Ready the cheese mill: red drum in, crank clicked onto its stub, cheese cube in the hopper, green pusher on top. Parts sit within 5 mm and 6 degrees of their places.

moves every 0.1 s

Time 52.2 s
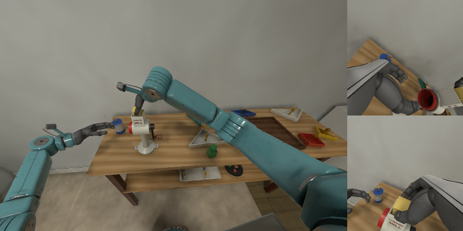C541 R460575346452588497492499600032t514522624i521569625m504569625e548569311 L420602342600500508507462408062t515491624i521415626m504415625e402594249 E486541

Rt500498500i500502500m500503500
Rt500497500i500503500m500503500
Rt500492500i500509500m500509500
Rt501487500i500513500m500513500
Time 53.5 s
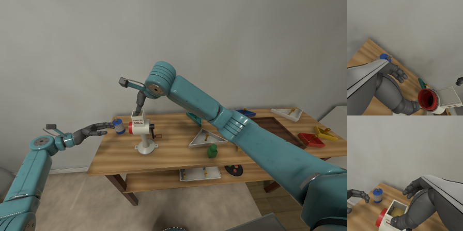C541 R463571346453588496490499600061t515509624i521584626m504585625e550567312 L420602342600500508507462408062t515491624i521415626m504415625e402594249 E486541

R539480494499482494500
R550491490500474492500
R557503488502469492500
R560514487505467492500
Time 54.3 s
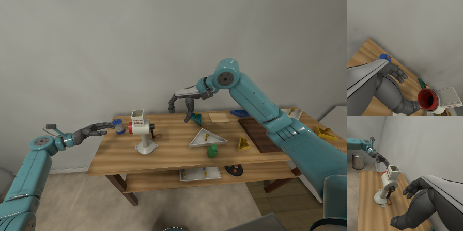C541 R507577336481597487423493564061t515509624i521585626m504585625e592570303 L420602342600500508507462408062t515491624i521415626m504415625e402594249 E486541

R555535484518473494500
R553537485519474493500
R550537486519475493500
R546538487519476492500
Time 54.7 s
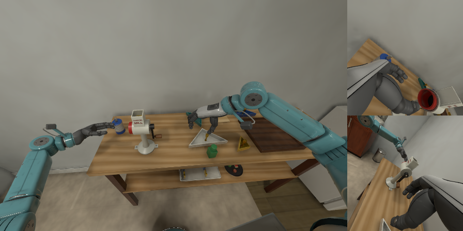C541 R530591331491599509405488529061t515509624i521585626m504585625e614568284 L420602342600500508507462408062t515491624i521415626m504415625e402594249 E486541

R543540487519477492500e536468460
R539541488518479492500e530462466
R535543490516480493500
R527537492512484495500
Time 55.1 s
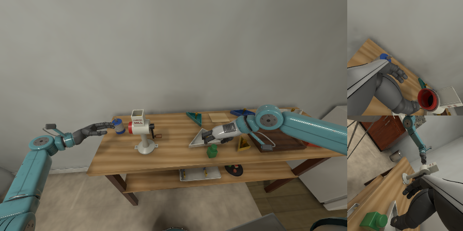C541 R546608327495595532400496496061t515509624i521585626m504585625e626554269 L420602342600500508507462408062t515491624i521415626m504415625e402594249 E486541

R518526495508490496500
R510515498505495497500
R504506499
R501501499500499500500
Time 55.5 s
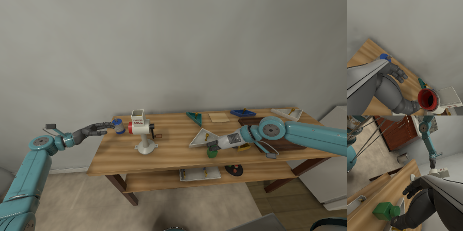C541 R551615325495592539401500486061t515509624i521585626m504585625e628549267 L420602342600500508507462408062t515491624i521415626m504415625e402594249 E486541

hold
hold
R500504502
R499508504
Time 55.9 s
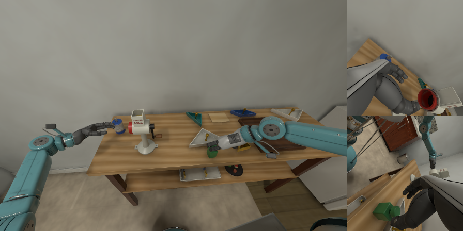C541 R551615325494592539401500486061t515509624i521585626m504585625e628550267 L420602342600500508507462408062t515491624i521415626m504415625e402594249 E486541

R499516507500499500500
R499523510500498500500
R498526511500498500500
R498526511
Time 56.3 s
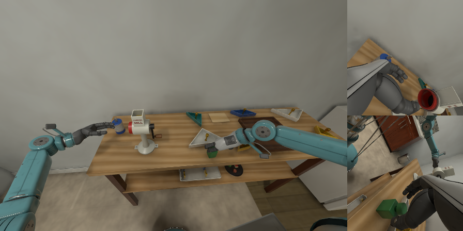C541 R551623329493592538401500484061t515509624i521585626m504585625e625561268 L420602342600500508507462408062t515491624i521415626m504415625e402594249 E486541

R498523509500499499500
R498519507
R499512505
R500506503
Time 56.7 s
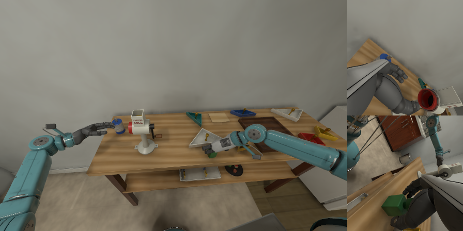C541 R550632332494592538402500483061t515509624i521585626m504585625e622569269 L420602342600500508507462408062t515491624i521415626m504415625e402594249 E486541

hold
R500501500
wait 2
Rt500507500i500495500m500494500
Rt500513500i500489500m500489500
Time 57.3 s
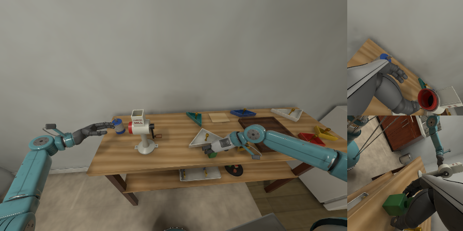C541 R550633333494592538401500483061t515509624i521584626m504585625e621570269 L420602342600500508507462408062t515491624i521415626m504415625e402594249 E486541

Rt500513500i500488500m500488500
Rt500511500i500488500m500488500
Rt500500499i500498500m500499500
Rt500506499i500496499m500499499
